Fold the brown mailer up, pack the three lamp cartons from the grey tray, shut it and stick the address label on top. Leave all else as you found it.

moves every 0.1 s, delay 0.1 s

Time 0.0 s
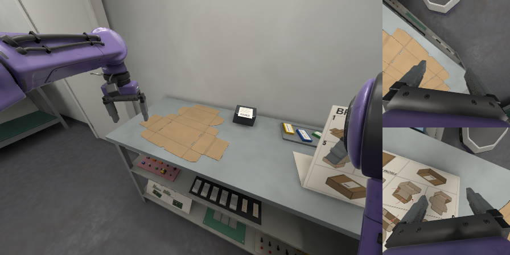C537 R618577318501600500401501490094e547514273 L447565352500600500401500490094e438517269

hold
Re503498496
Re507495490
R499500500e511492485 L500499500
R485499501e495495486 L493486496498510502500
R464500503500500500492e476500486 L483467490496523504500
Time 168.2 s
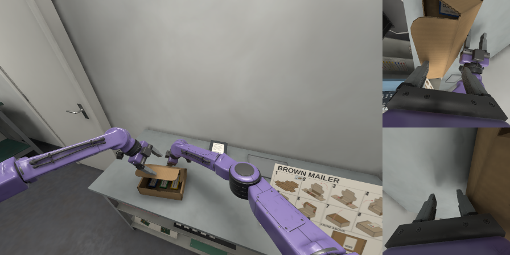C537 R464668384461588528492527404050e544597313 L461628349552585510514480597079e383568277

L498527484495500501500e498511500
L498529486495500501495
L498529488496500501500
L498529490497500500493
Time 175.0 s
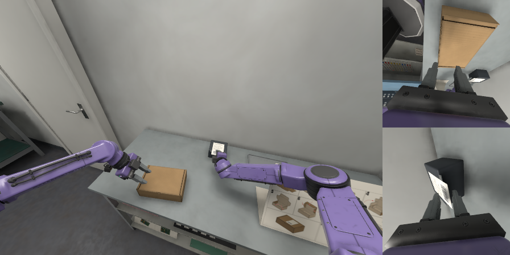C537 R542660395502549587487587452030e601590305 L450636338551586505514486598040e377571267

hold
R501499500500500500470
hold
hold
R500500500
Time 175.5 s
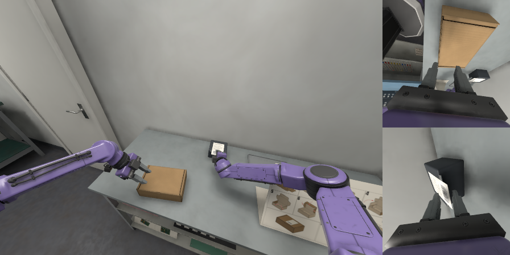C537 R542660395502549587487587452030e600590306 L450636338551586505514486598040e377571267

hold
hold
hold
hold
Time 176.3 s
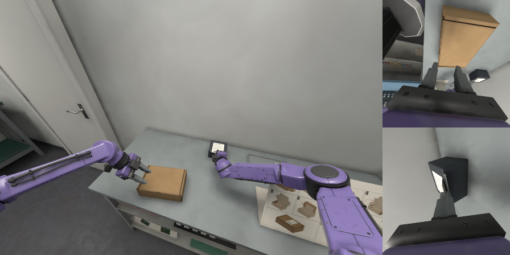C537 R542658396502546589488588455000e601590306 L450636339551586505514486598040e377571268

R499490489e509494495
R499480486e514490492
R499470485e514488492
R500465489
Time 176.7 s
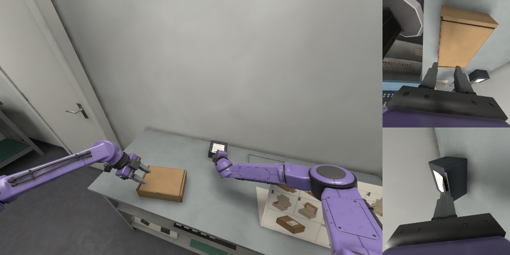C537 R542655392502548588487587452000e603589304 L450636338551586505514486598040e377571266

R500466493
R499468495
R500467495
R500467494
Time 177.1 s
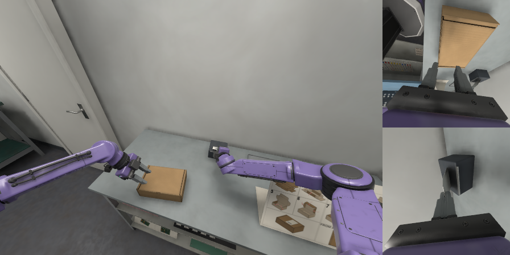C537 R542645390502549587487587452000e606584302 L450636338551586505514486598040e377572267

R500468493
R500476495
hold
hold
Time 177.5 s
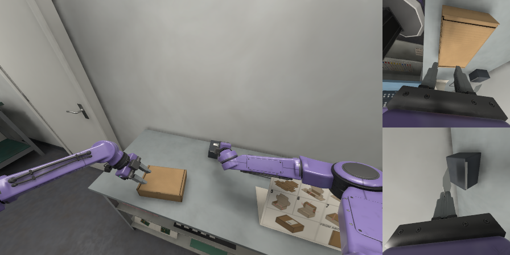C537 R542635389502549587487587452000e609580301 L450636338551586505514486598040e377572267

hold
hold
hold
hold
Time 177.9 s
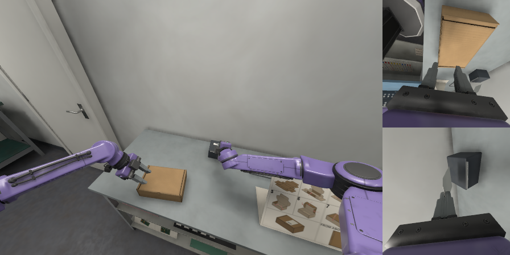C537 R542635389502549587487587452000e609579300 L450636338551586505514486598040e377571267

R478500488500499500500e491505507 L497502517496489500487
R456500477500498500500 L495503535491478500474
R438499467 L492502548487469500500
R431499464500497500500 L491498552486465500486
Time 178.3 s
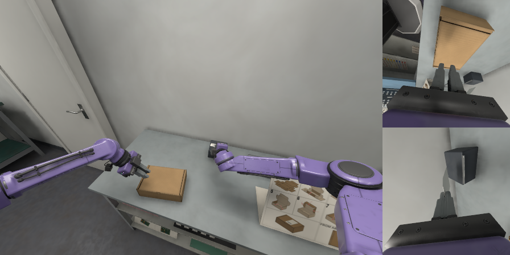C537 R534634385501549587487587452000e607580302 L449637344550586507501492600014e378571270

R430497463e459507525 L491496550486464499500e521492526
R430496462500497500500e455509524 L492496545486464500500e521493524
R430494461500497500500e451511522 L494506536486464500500
R430493461500497500500e448509520 L495517527487465500500
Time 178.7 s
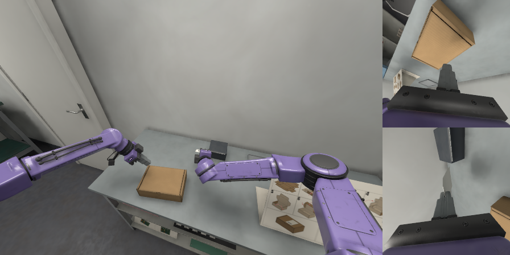C537 R513634373499549587489587451000e595582309 L446636360547587512463508593000e385568278

R430492462500497500500e445509517 L497519517491474500500
R430491462500497500500e441508514
R430491462500496500500e439508510
R431494462500496500500e439508506
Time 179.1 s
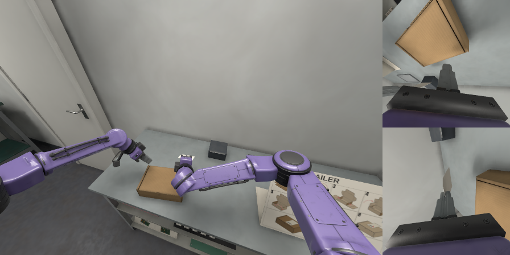C537 R490631360496549587490587451000e577585315 L445641365544589515440516578000e389568283

R435504464500495500500e440512501
R442515468500495500500e445515497 L500500499500500500500
R460517477500496500500
L500500500
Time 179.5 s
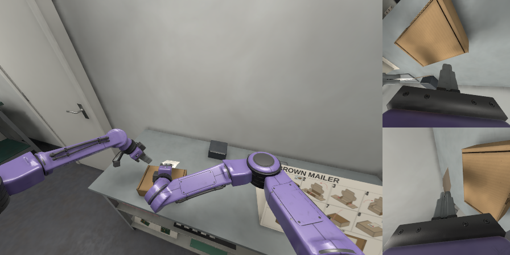C537 R470633349492549587493587450000e558589317 L445641365544589515439516578000e389568283

hold
hold
hold
R500500500
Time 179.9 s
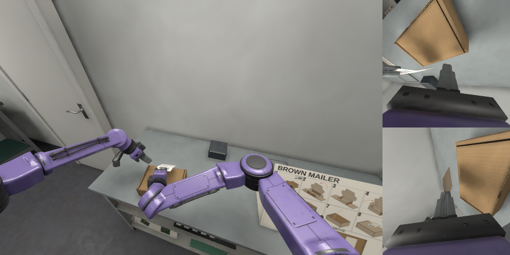C537 R467634347491549587493587450000e553590316 L445641365544589515439516578000e389568283

R500504499
R502510497
R503517496500501500500
R502521496
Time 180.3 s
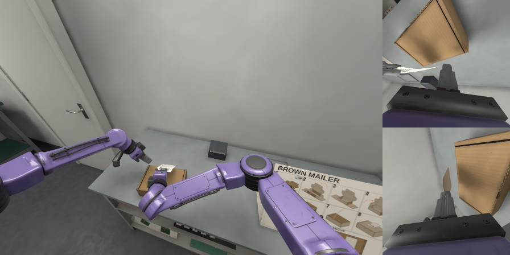C537 R467637347491549587493587450000e553591316 L445641365544589515439516578000e389568283

R501524496 L507502498
R499525495e496512497 L518505496
R499525493e495515496 L529507493
R499524491 L536509492
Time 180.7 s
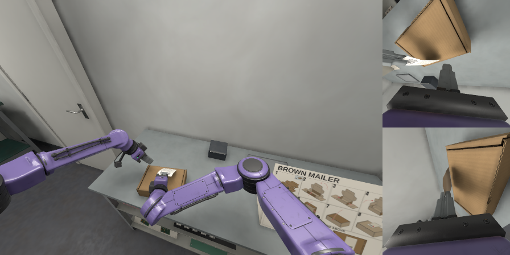C537 R467644345491549587493587451000e552595315 L450642364544589515439516578000e391568284

R500524490 L538509491
R500524491 L539510491
R499524491 L537511491
R499525492 L536515491500501500500
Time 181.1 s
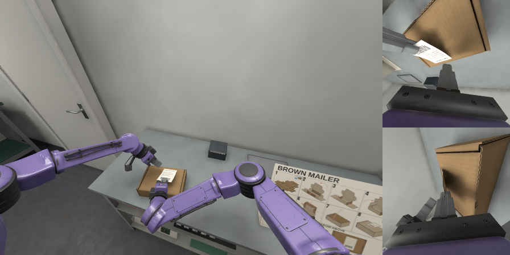C537 R467651342491549587493587451000e550598314 L460645362543589515439516578000e393567287

R499520494 L529521492
R499513496 L520528493
R499506498 L510530495e505515506
L504526496
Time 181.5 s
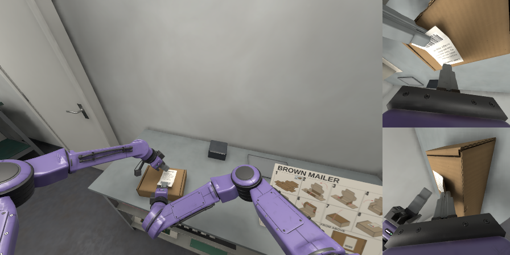C537 R467657341491549587493587451000e548600313 L469652360543589515440516578000e398567291

L500520498
L500516499
R501499500500500500510 L500512500
R501498500500500500508
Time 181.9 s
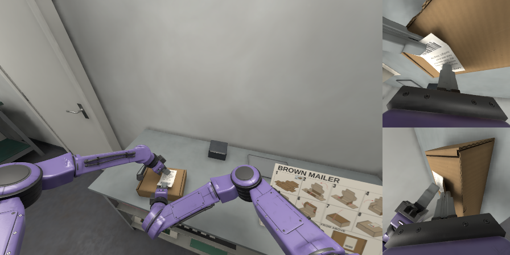C537 R467657341491549587493587450000e548601313 L470659359544589515440516578000e399572292

R501497500500500500512 L500505500
R500497500
R500495497
R501492490e503504499
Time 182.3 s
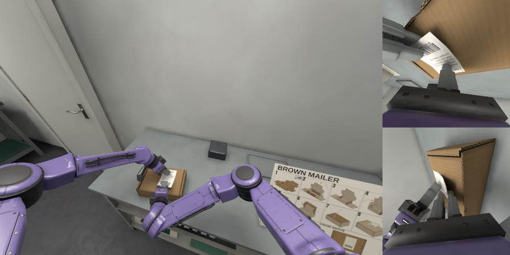C537 R467656341491549587493587451012e548600313 L469659359544589515440516578000e399572292

R502489483
R502488479
R502482474500500500519 L500501499
R503474468 L499495496
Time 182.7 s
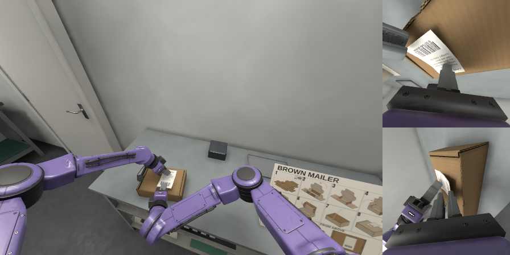C537 R467653335491549587493587450017e549602313 L469659359544589515440516578000e399572292

R503465463500500500520e501512496 L499492491
R504460459e500519493 L498491485
R504462462501500500519 L498493483
R503469469 L498496485
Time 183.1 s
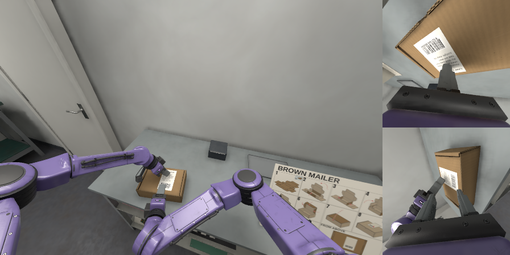C537 R469643323491549586493586450065e549605311 L469657356544589515440516578000e398570291

R502477477 L498500489
R501481481 L499501492
R499482482500500500500e486485503 L499502492
R500485485e483458513 L499505492
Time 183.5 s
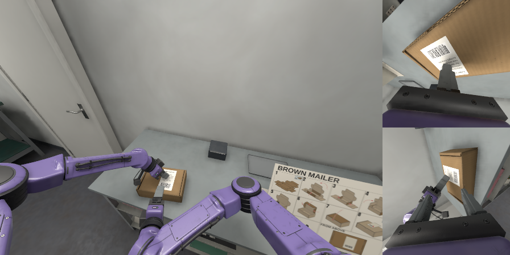C537 R469635315491549587493586450070e549611308 L468657352544589515440516578000e396568289

Re486454515 L499510492
L499512495
L500510497
L500501498
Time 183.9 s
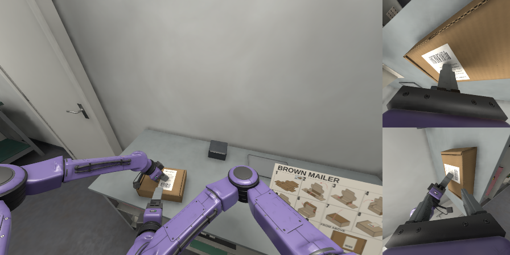C537 R470632312491549587493587451070e545600312 L468659350544589515440516578000e395569289

L500494495
R501500501 L499491490
L498490484
L497494480e489493489
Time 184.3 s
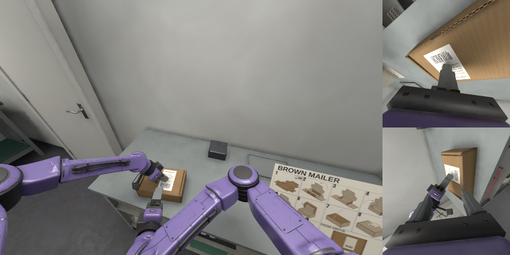C537 R470632312491549587493587450070e544599312 L468658348544589515440516578000e394567287

L497498477e489495489
L498504480
L498512485
L499515491
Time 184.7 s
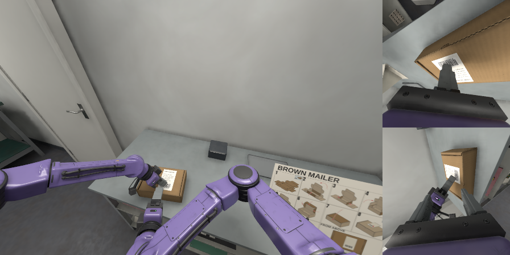C537 R470631312491549587493587450070e544599312 L467657342544589515440516578000e391565284

hold
L499497498500500500510
L496481498499500500508
L490466501499500500516
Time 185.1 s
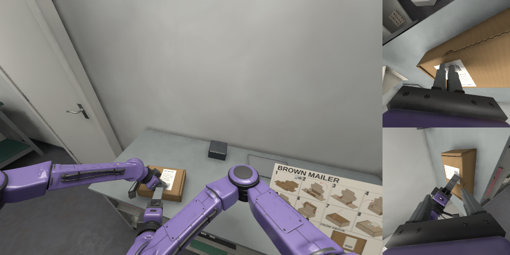C537 R470631313491549587493587450070e544599312 L467659340544589515440516578010e391566284

L484455503e483486478
L478453503500500500534e481488475
L474453503e481491474
L472454504500500500522
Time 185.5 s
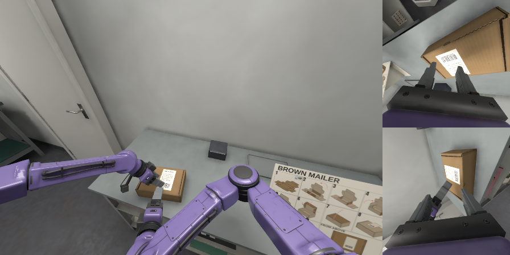C537 R470632312491549587493587450070e544600312 L462646341544589515440516578048e386562278

R500500500 L472455504
L476462504
L485476502
L493488501
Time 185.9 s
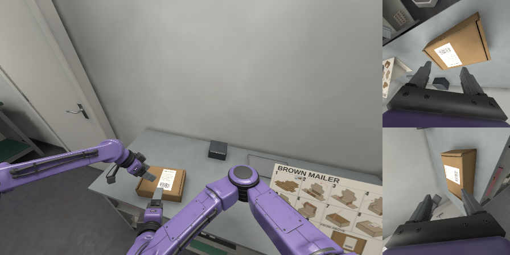C537 R470632312491549587493587450070e544600312 L453633342544589515440516578071e381559270

hold
hold
hold
hold
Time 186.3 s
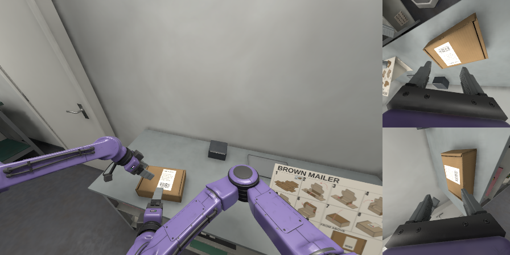C537 R470632312491549587493587450070e544600312 L452631342544589515440517578071e381558269

hold
hold
L500500500
hold
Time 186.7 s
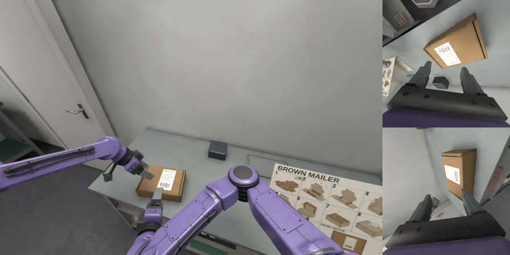C537 R470632312491549587493587450070e544600312 L452631342544589515440517578071e381558269

hold
hold
hold
hold
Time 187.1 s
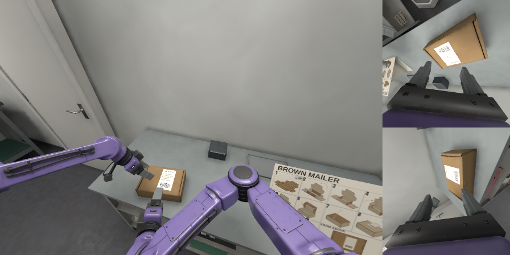C537 R470632312491549587493587450070e544600312 L452631342544589515440517578071e381558269

done
